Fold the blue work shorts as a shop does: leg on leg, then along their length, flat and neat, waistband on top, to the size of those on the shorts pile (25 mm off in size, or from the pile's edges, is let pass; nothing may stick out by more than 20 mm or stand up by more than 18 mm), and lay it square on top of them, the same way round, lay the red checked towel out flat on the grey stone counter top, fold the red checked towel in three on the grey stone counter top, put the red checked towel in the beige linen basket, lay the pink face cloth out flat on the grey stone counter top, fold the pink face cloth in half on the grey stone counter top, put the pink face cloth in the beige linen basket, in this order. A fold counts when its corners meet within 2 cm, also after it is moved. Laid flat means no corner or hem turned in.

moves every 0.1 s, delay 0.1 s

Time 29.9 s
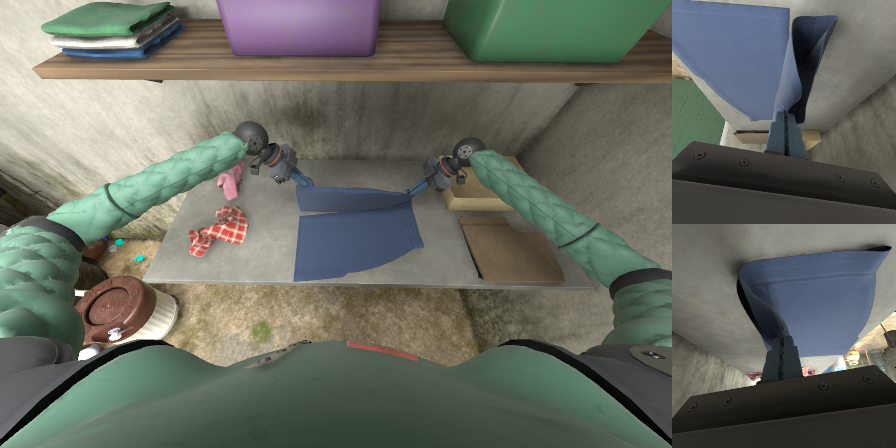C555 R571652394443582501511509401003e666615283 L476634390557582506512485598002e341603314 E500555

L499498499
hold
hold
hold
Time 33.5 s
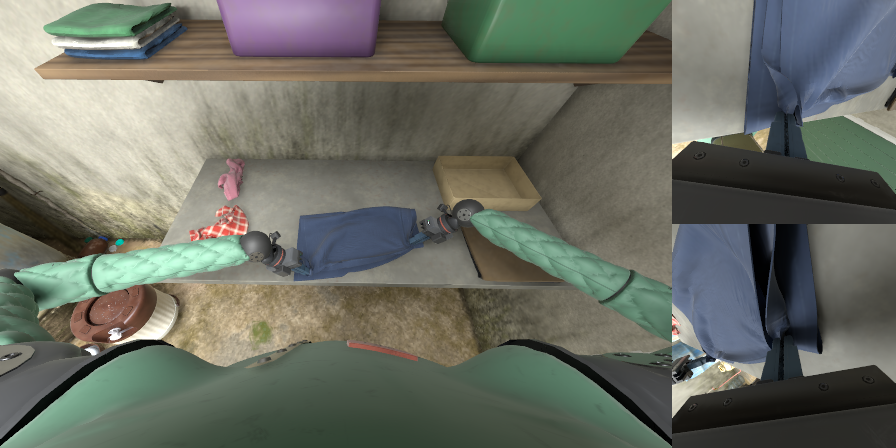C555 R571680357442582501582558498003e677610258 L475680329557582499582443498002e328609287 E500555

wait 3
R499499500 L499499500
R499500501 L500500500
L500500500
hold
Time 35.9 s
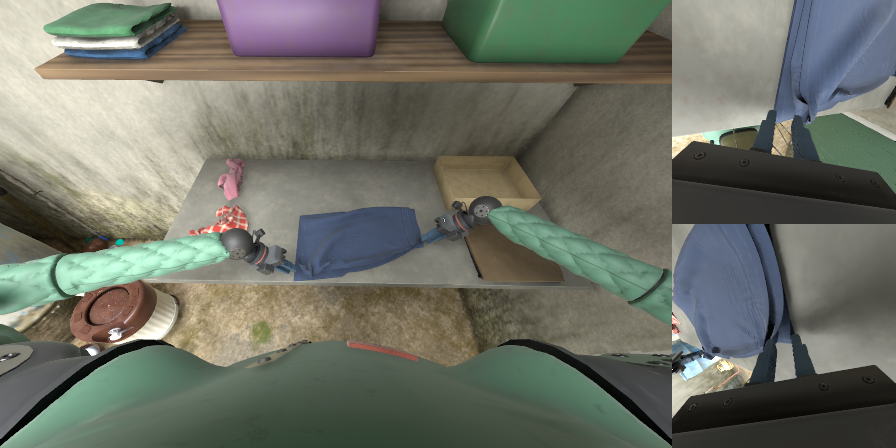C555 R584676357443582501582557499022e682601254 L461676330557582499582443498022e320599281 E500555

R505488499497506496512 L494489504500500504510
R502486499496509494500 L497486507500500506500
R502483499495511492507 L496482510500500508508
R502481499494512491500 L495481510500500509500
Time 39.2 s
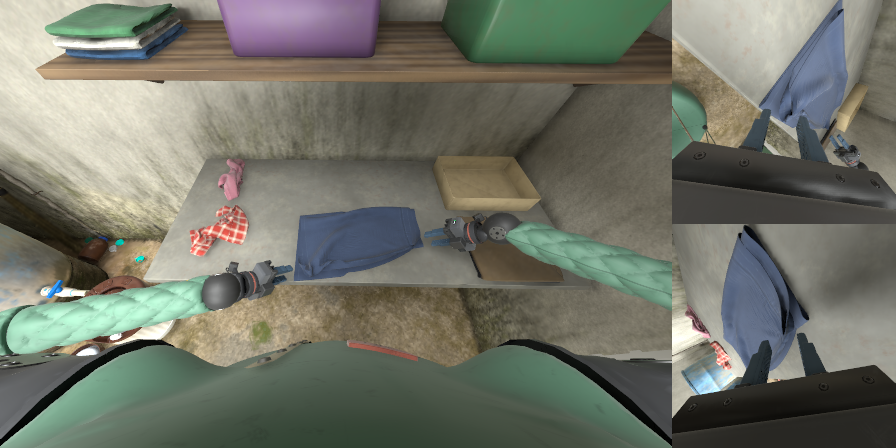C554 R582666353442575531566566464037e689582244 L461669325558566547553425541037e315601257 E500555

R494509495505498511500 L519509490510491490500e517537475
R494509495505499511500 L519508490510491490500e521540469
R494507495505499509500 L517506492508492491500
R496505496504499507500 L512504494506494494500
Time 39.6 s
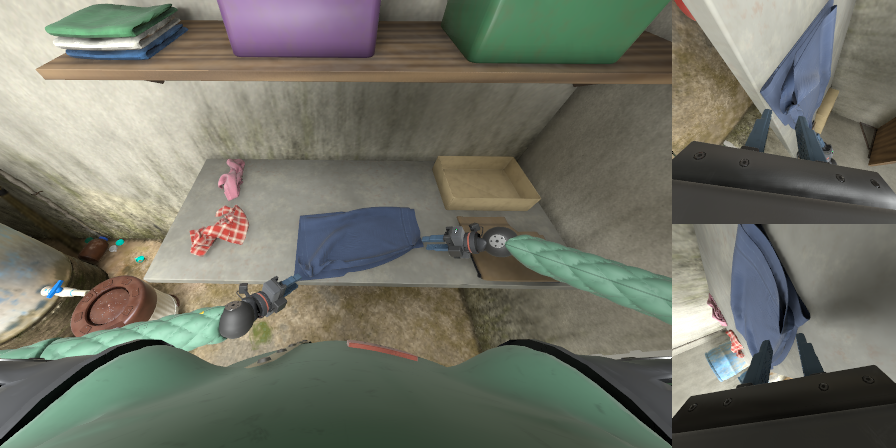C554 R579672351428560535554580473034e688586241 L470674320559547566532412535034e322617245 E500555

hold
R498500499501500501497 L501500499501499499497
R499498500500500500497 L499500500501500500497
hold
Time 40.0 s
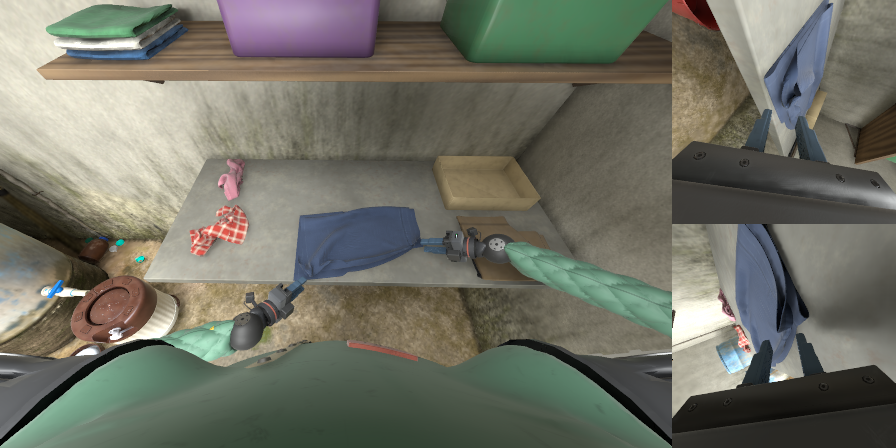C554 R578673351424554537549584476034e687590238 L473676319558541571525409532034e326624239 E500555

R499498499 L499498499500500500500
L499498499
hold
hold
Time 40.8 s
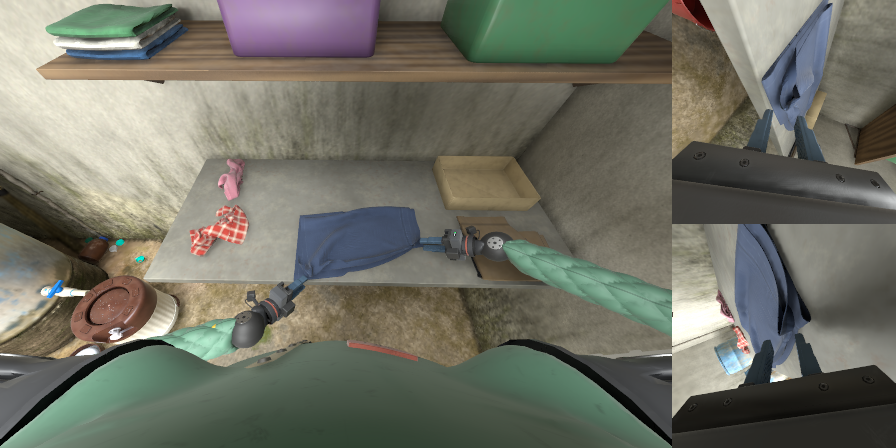C554 R578673352426556536550583475031e687591240 L474676320558541571526409531034e327625239 E500555

R495500509498500495500 L504500511
R495501508498500495500e497505514 L505500511
R495501506498500496500 L505500510
R494501505499500497500 L505500510
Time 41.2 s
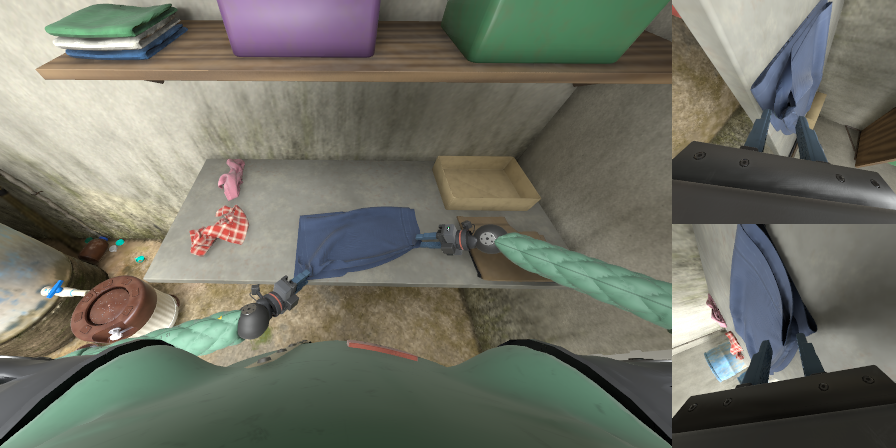C554 R576674356429562535556579473035e686592245 L476676325557541571526409531035e329628243 E500555

R493503503 L506500510
R493504503500500499500 L507500510
R493505501 L506501508
R495503500 L504501504
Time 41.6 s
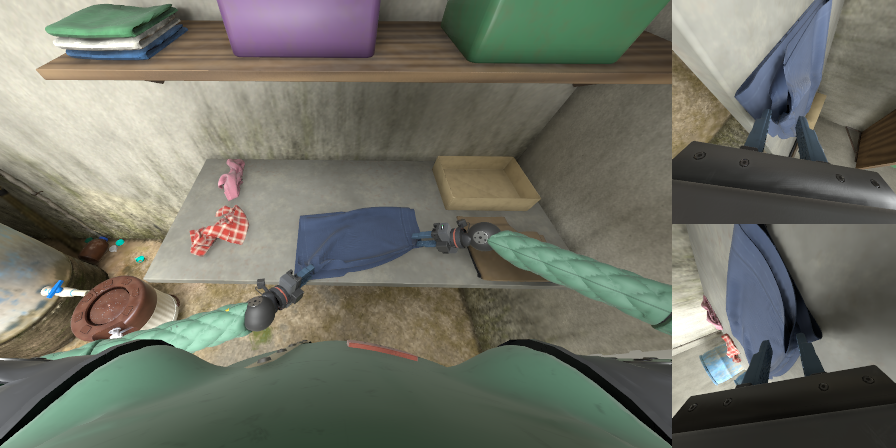C554 R573676358431564534558577472035e684596247 L479677330557541571526409531035e332631246 E500555

R497500499
R498499498
hold
hold
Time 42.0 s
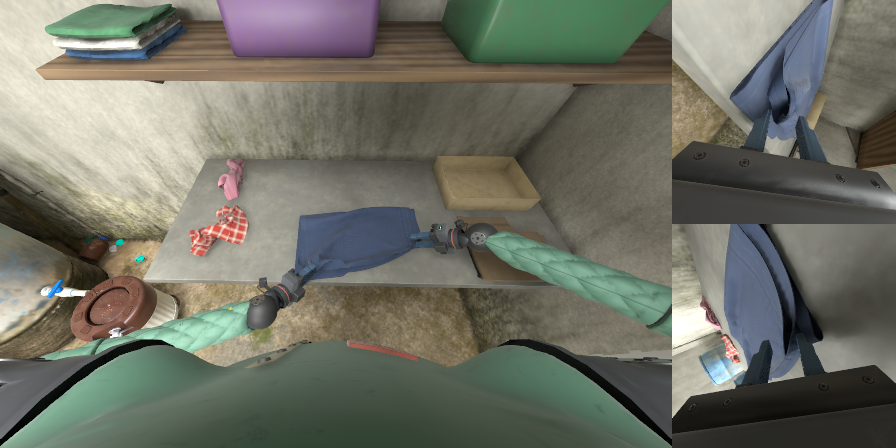C554 R572677358431564534558577472035e684597247 L480677331557541571526409531035e333632247 E500555

R499499499500500500494 L499499500500500499494
R500500499500500500487 L499500500500500499486
R501501499 L499502498500500500500
R501501498500500500490 L498503498500500500482
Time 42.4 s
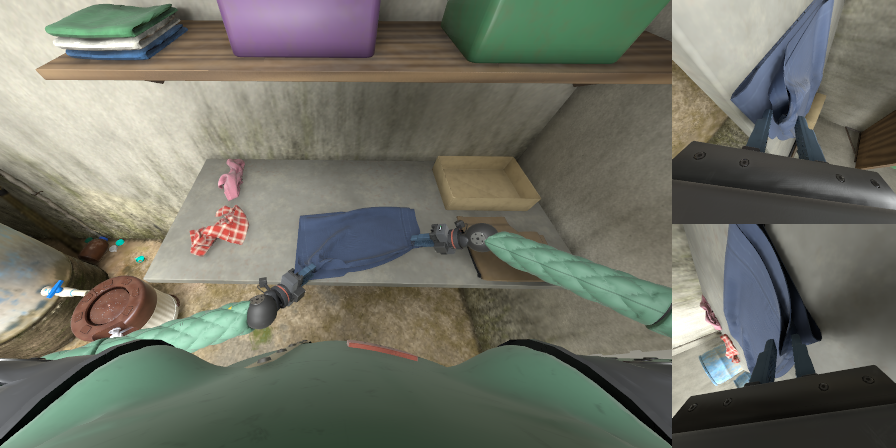C554 R572678358431564534558577472022e684598247 L480678331558540571525408531022e333632247 E500555

R501501498500500500492 L498503498
R502501498500500500496 L498502498500500500493
R502502498 L498503497
R502502498500500500493 L498503497500500500495
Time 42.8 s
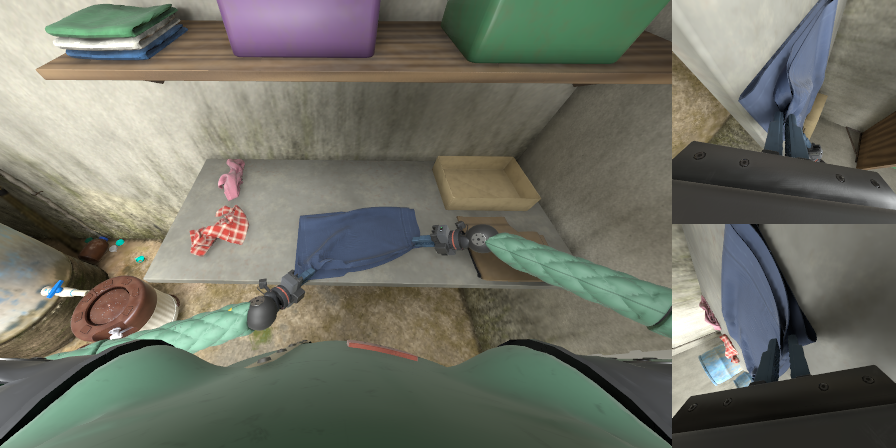C554 R574679357431564534558577472012e684597247 L480679330558540571525409532005e333633246 E500555

R501502498 L498503498
R501501498500500499495 L498502498
R501501498 L499502498
hold
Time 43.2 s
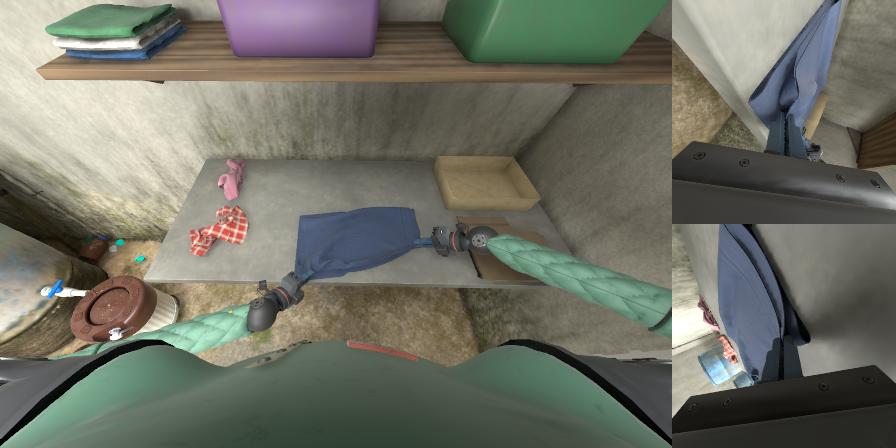C554 R574680357431565533558576472003e684597246 L479681329558541571525409532003e333633245 E500555

L499499499
hold
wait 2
R499496499501500501500 L498496499
R500493500 L496493499
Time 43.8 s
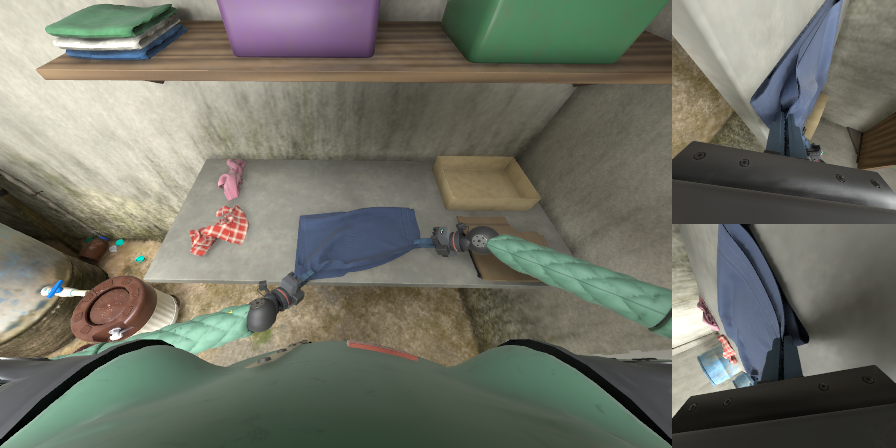C554 R575681357431565533558576472003e684597246 L479681329558541571525409532003e333633245 E500555

R501489500501501502500 L494490499
R502487500501501503500 L493488499
R502487499502501503500 L491487498
R502489499502501503500 L490488498
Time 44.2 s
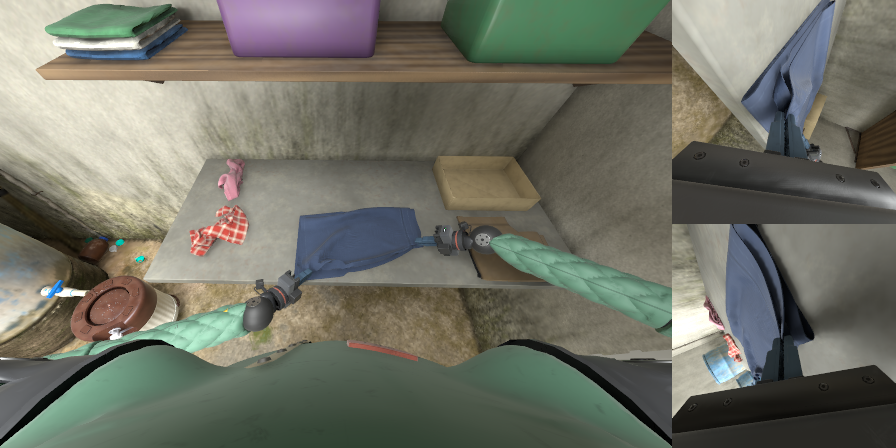C554 R575678357430562535556578472003e685595245 L477678329558541571525409532003e331630245 E500555

R502492499502501504500 L488492497501501499500
R503495500502501505500 L486496497502501499500
R503498500502501505500 L485498497502502499500
R503499500502502504500 L486500496502503498500
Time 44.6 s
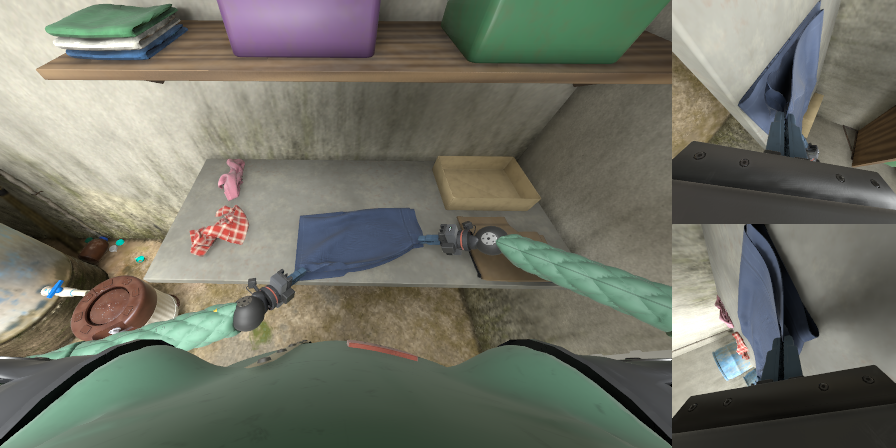C554 R577674357427557538550582474003e686593243 L472674329559539571525408530003e326624244 E500555

R503501500502502503500 L486501497503503498500
R503502500502502503500 L486503496503503498500e493490491
R503502500502501502500 L488503497502502498500e495492493
R502501500501501501500 L492502497501501499500e498496494
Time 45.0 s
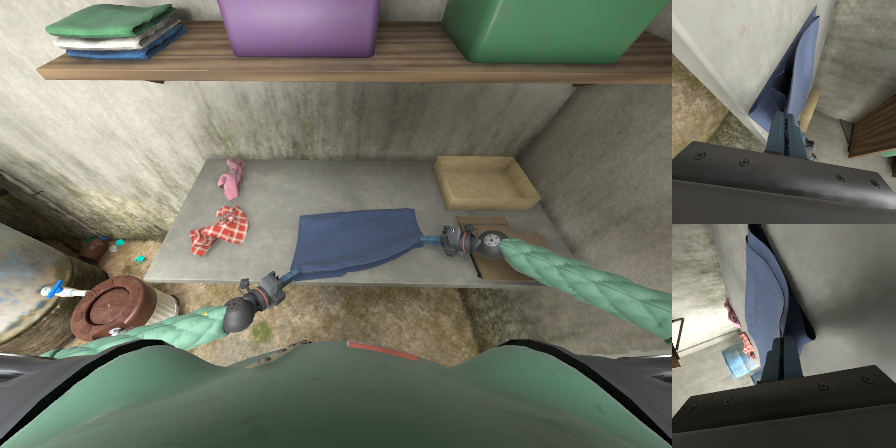C554 R578675358425551541545586475003e685596239 L466675328563535569524406526002e323619240 E500555

R501500500 Le499498497
hold
hold
hold
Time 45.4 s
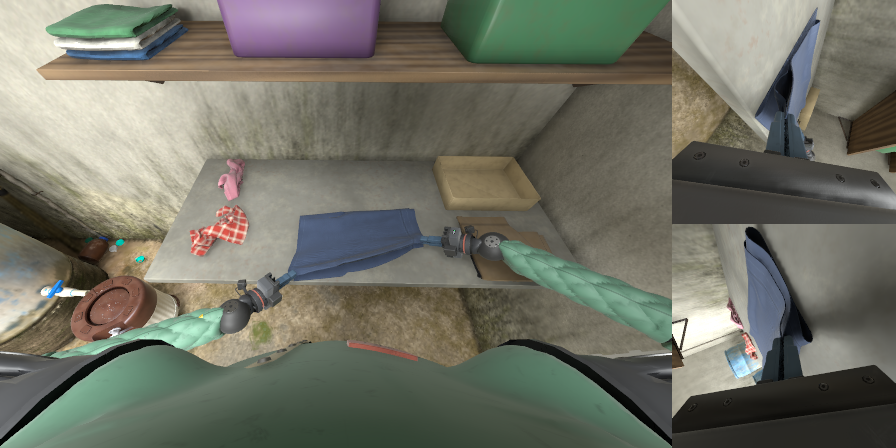C554 R579676358424550542544586476003e684598238 L465676327564534569523406525002e322618238 E500555

L498499499
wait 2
R499500499 L499500499
R499501499 L500502499
R499502499 L500504499
R499503499e498505502 L501505499
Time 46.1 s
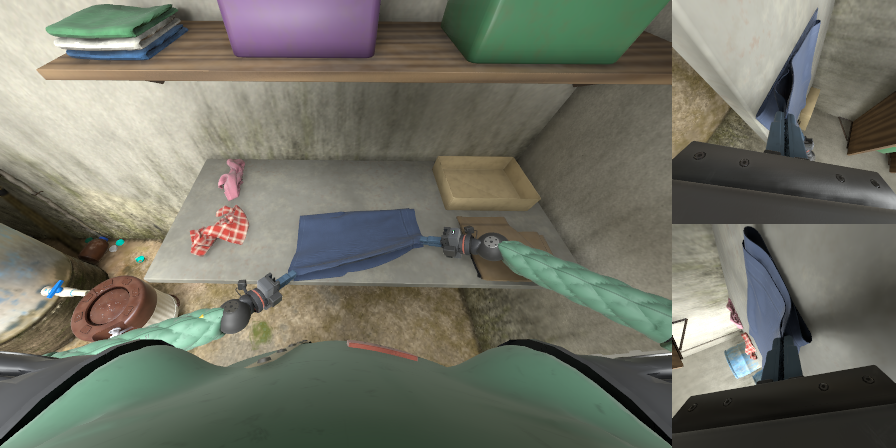C554 R579676358424550542544586476003e684598238 L465676327564534569523406525002e322618237 E500555

R498504498e498505502 L501506498
R498504499e498506501 L501505498
R498503499e497506501 L500504498
R499502498e498504501 L500503499
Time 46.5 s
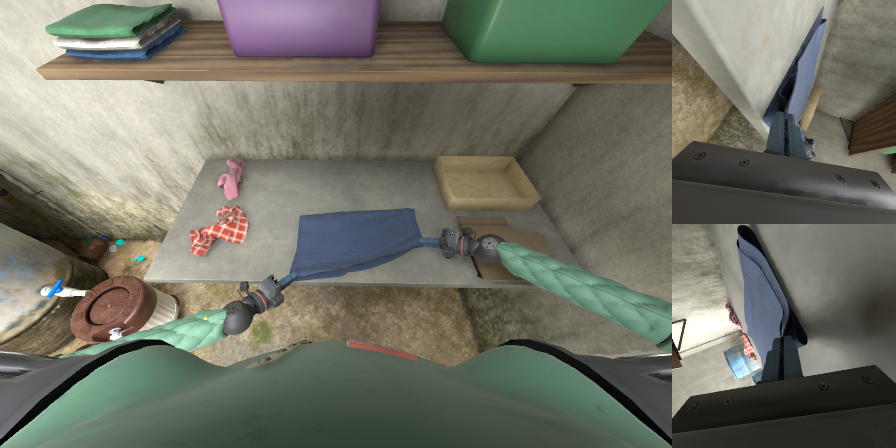C554 R578678358425550542544586476003e683600238 L466679327564534569523406525002e324620237 E500555

Re499502501 L500501499
R499499499
hold
hold
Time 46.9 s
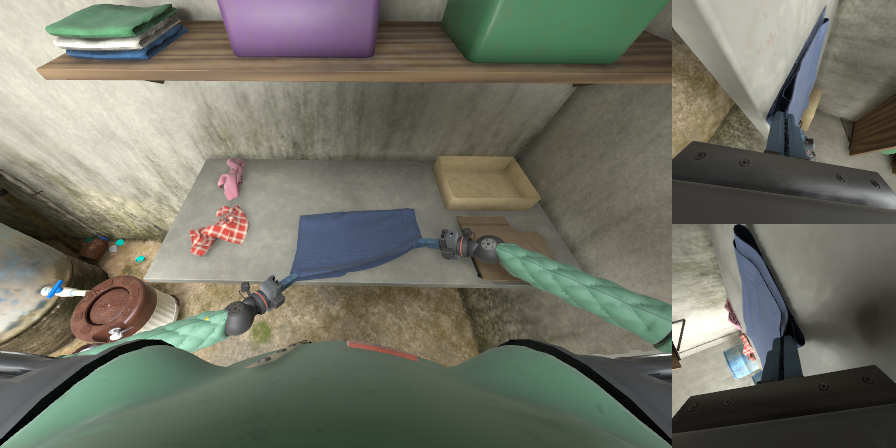C554 R578679358425550542544586476003e683600238 L466680327564534569523406525002e324621236 E500555

R498498499500500500510 L499498499500500500510
R498497500500500500513 L499497500500500500513
R498495500 L500496500
R498494500 L500495500
R498495500 L500496500
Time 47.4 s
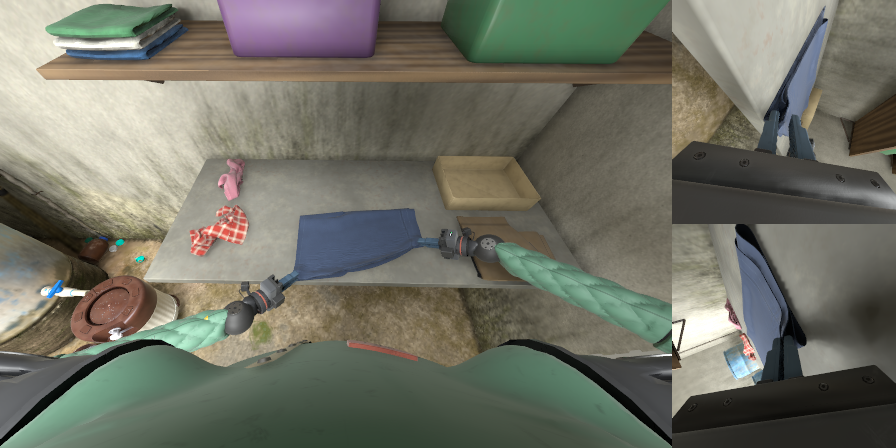C554 R578679358425550542544586476003e683600239 L466680327564534569523406525015e324621237 E500555

L499497499
R502497498 L498497497
R505496496 L496497495
R507496495 L493497492
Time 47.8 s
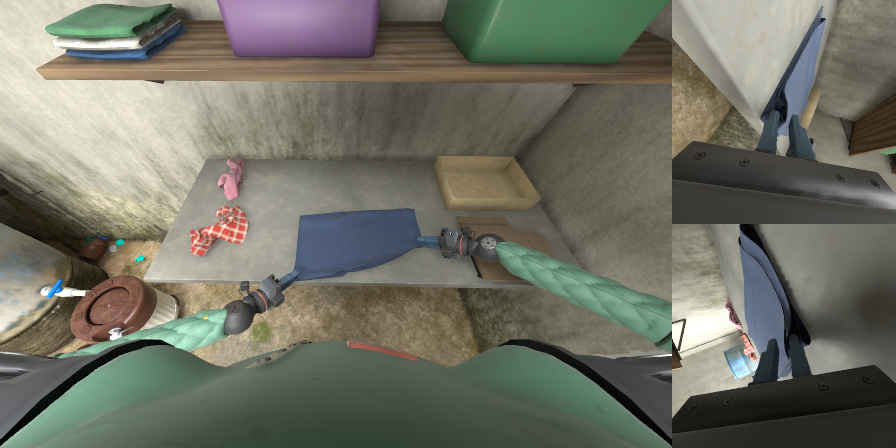C554 R578678358425550542544586476016e683599239 L466678327564534569523406525015e324620237 E500555

R508495494e500500491 L492497490
R510494493e499502486 L490496489
R512493492e499503483 L489495488
R515492491e499502481 L487494486
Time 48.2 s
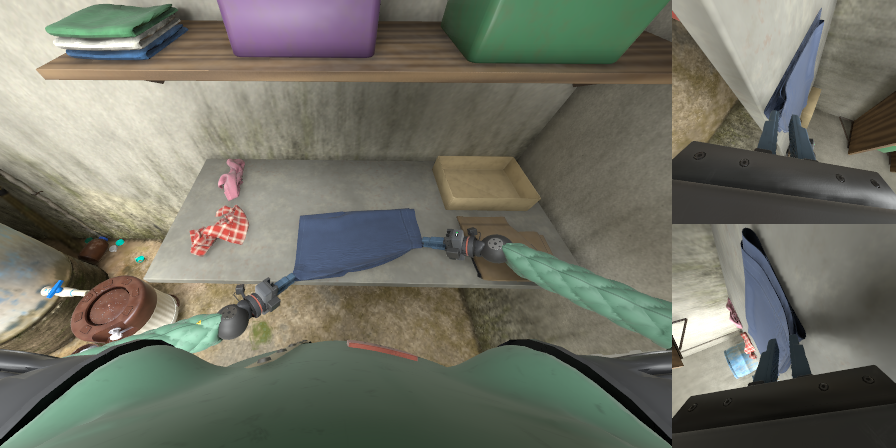C554 R581676356425550542544586476016e684598234 L464677324564534569523406525015e321616234 E500555

R515493491e499501481 L487494486
R510494494 L492496491
L497499497
R499499500
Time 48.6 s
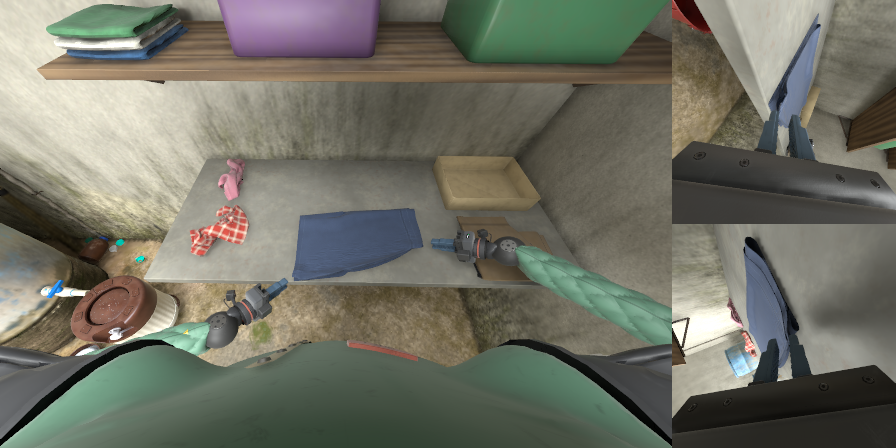C554 R587674353425550542544586475016e684597227 L459675319564534569523406525015e318610230 E500555

hold
R499497499501500500503 L499498500500500500504
R500491499500500500500e499501498 L498492501499502501500
R500485499499500499504e501497499 L496485503497503503512
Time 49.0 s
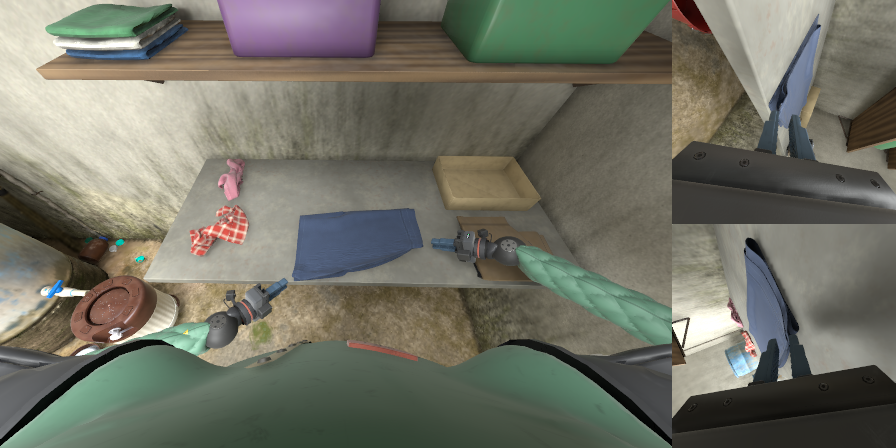C554 R588673353425550542544586476019e684597227 L458675319564534569523406525015e318610230 E500555

R501477501499500497500e507483506 L495476506494504506500e484471533
R501470503498500496505 L493470509493505508508e484465534
R501467502498499496500 L493467509492506508500e485462533
R501468502498500496500 L493468508492506507504e487464529
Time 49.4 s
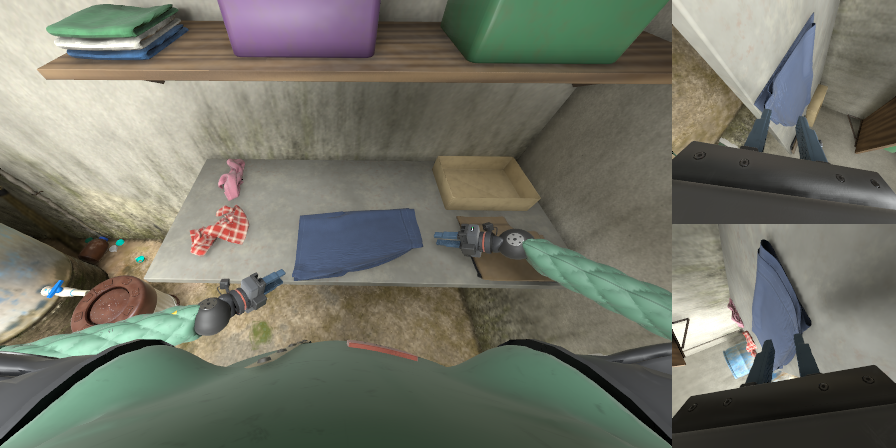C554 R588664354426554541547584474028e687589230 L457666322564545562533411530035e312599242 E500555

R501473501498500497500 L494475506494505506500e491473522
R501480499 L497488502497503503500
R500489498500500499500
R500495498500500500503
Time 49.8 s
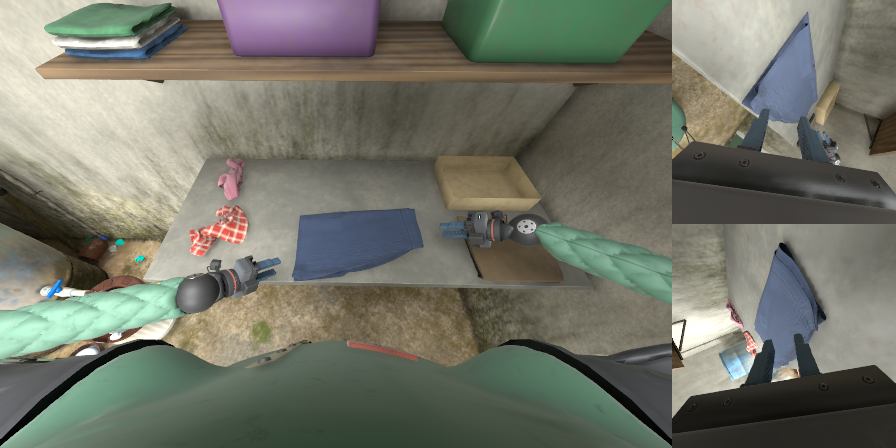C554 R589653354429558539551581472028e692573235 L455656325564555553543417535039e309586250 E500555

hold
R500499499500500500500
L499499500
hold
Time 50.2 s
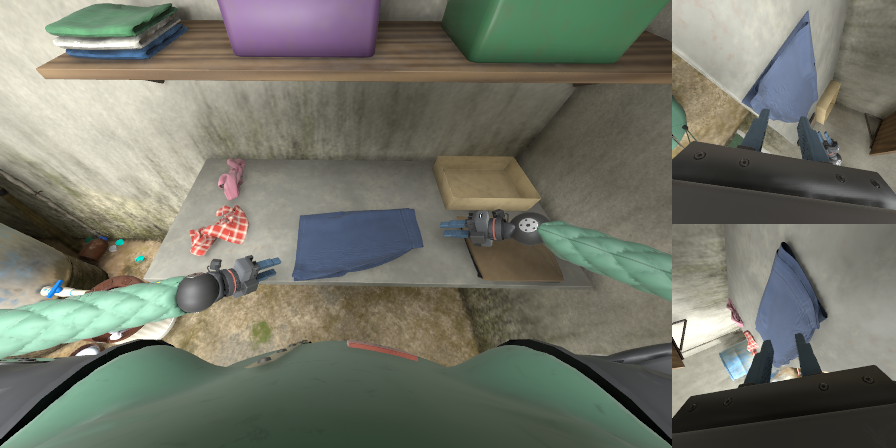C554 R589653354429558539551581472031e692572235 L455656325564555553543417535039e309587251 E500555

hold
hold
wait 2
R500498498
hold
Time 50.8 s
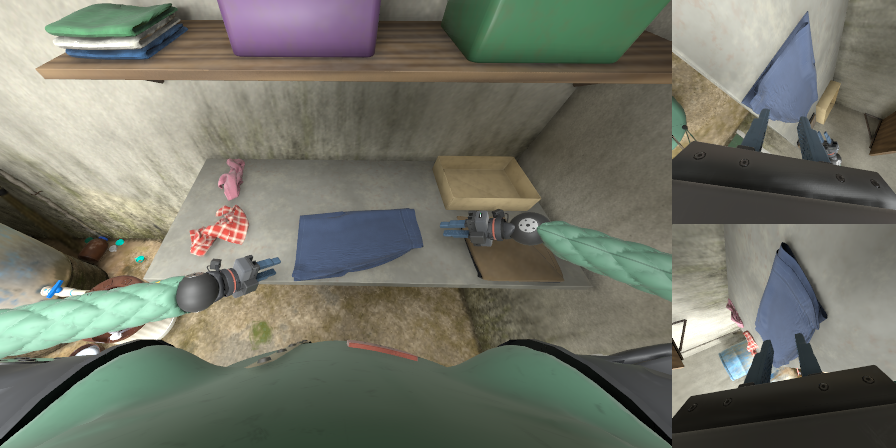C554 R589653354429558539551581472031e692572235 L455656325564555553543417535039e308586251 E500555

hold
hold
B500499497
B499497487
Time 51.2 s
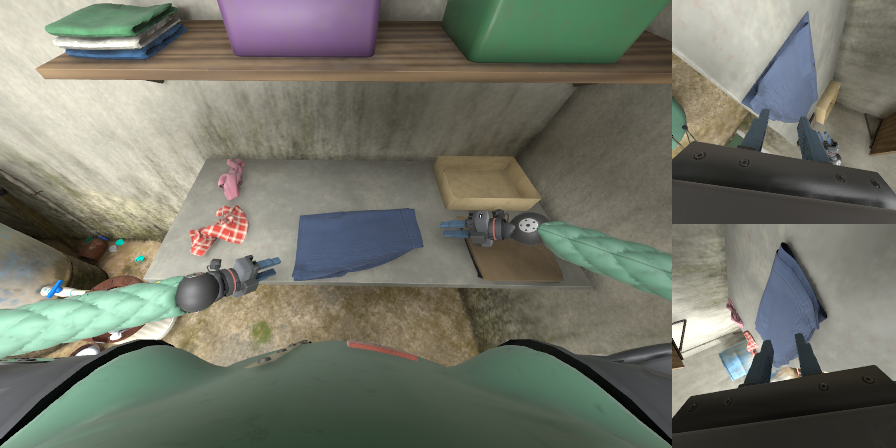C554 R589653354429558539551581472031e692572235 L455656325564555553543417535039e308586251 E500555

B497495473
B496492459
B495489447
B493487437
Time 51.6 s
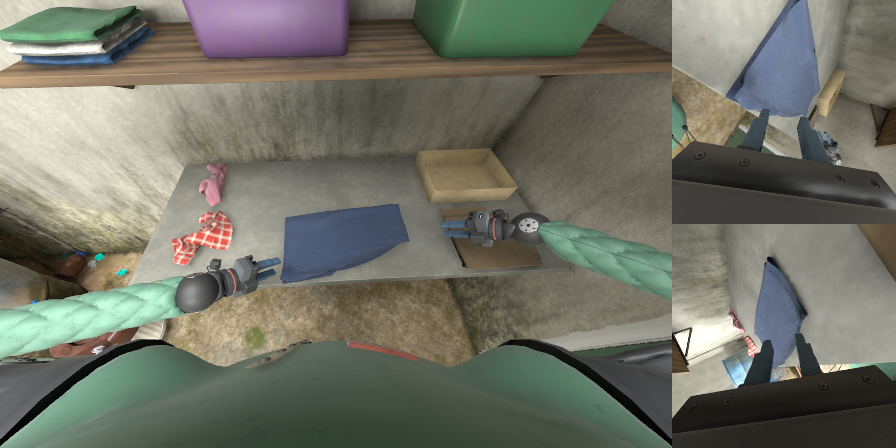C554 R589652354429559539551581472031e693572235 L455656325564555553542417535039e309586250 E500555

B493486432
B493485427
B492485428
B493486433
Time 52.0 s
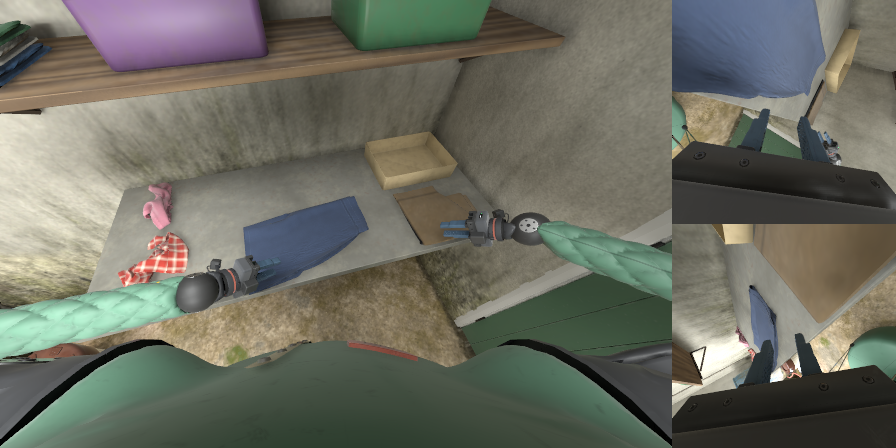C554 R589653354429558539551581472031e690571240 L454656325564555553543417535039e307586246 E500555

B494488438
B495490448
B496491459
B497494474
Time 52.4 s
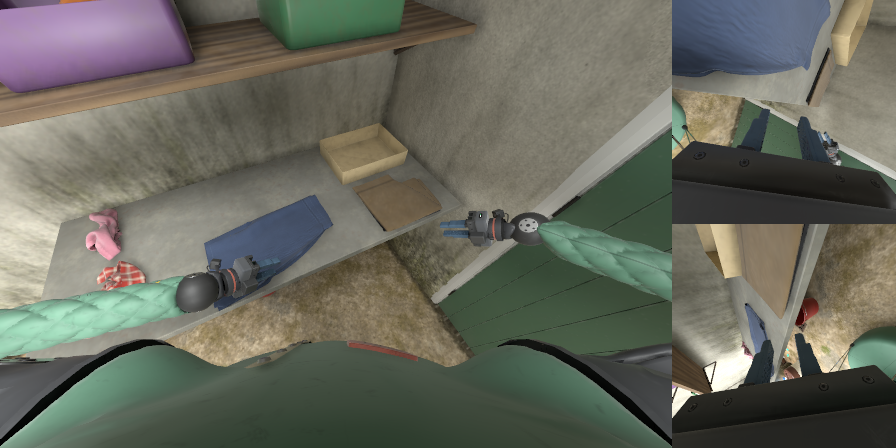C554 R588653354429558539551581472031e691572239 L454656325564555553543417535039e307586248 E500555

B498498488
hold
hold
hold
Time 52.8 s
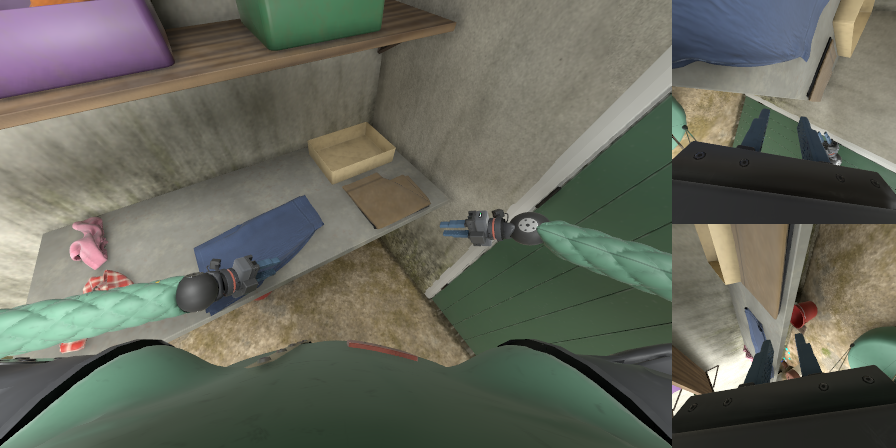C554 R588652354429558539551581472031e691572236 L454656325564555553543417535039e308586251 E500555

hold
hold
hold
hold
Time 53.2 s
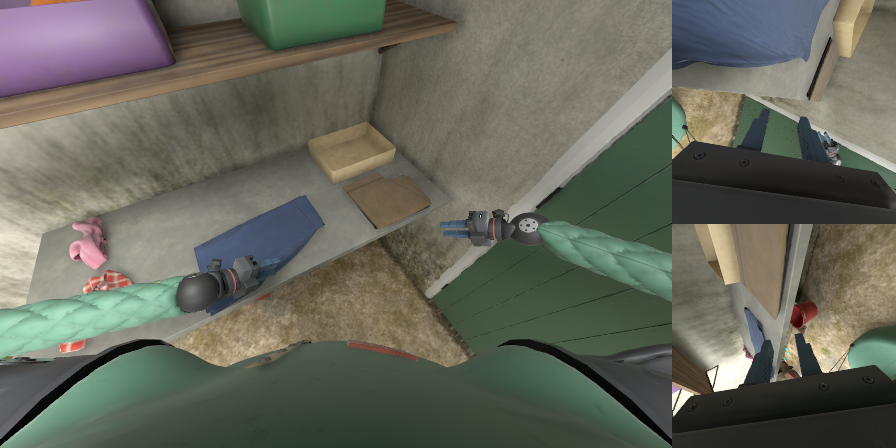C554 R589653354429558539551581472031e692572235 L455656325564555553543417535039e309586251 E500555

hold
hold
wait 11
R499499499499501500500
R499499499498502501500
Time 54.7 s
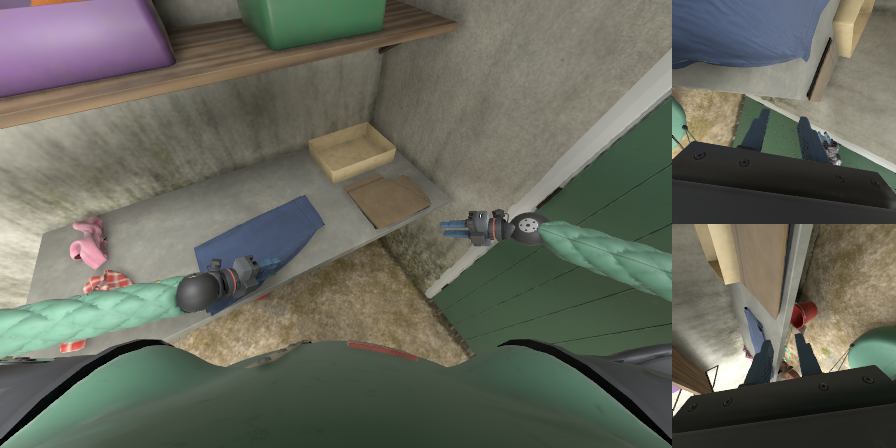C554 R589653354429558539551581472031e692572235 L455656325564555553543417535039e308586251 E500555

R499500499497502502500
R498501498496503503500
R497501499495504503500e497514498
R496501500494505503500
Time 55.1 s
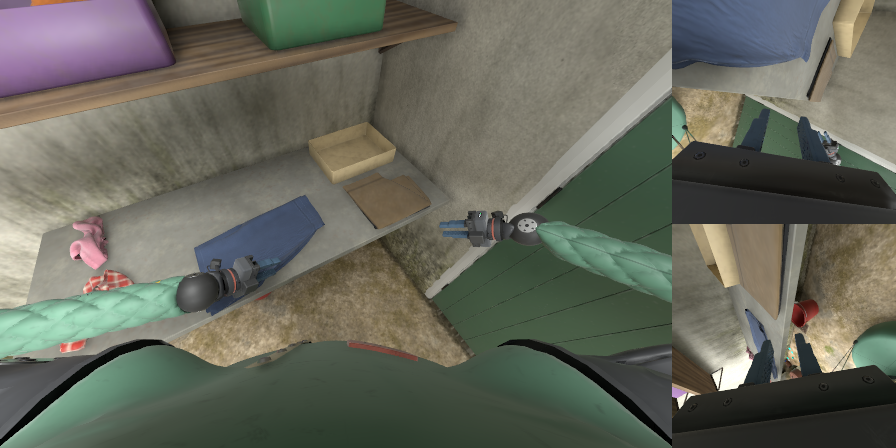C554 R588653354429558539548581467031e692573235 L455656325564555553543417535039e309586251 E500555

R496502500493506504500
R495502500492506505500e496517498
R494503500491507506500e495520498
R494503501490508506500e495519500
